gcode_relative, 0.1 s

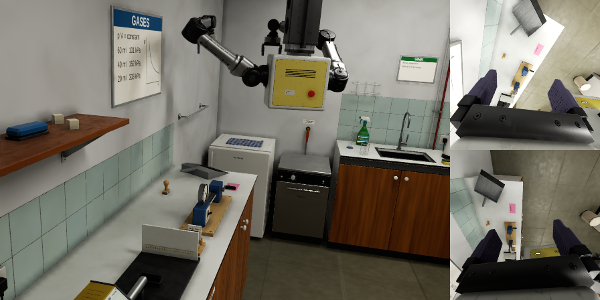R 442 75 796, 0 0 -100, 0 -100 0, 94. L 334 472 787, 0 0 -100, 0 -100 0, 94. Base. Camera -2153 481 846, 97 -6 -25, -4 -100 6

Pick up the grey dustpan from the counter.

T2 G91 G1 X0.4 Y0.3 Z-3.5 A0.0 B0.0 C-0.2 S94.0
